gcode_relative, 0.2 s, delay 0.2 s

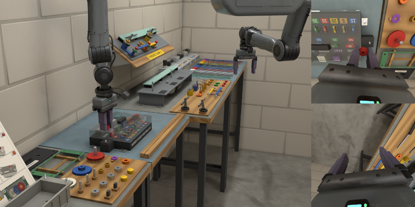R 504 -218 175, 0 0 -100, 0 100 0, 94. L 15 580 96, 0 -2 -100, -75 67 -1, 25. Base. Camera -1393 677 610, 94 -20 -29, -21 -98 0

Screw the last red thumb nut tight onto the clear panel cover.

T2 G91 G1 X-1.7 Y0.8 Z-22.0 A0.0 B-0.1 C6.2 S0.4
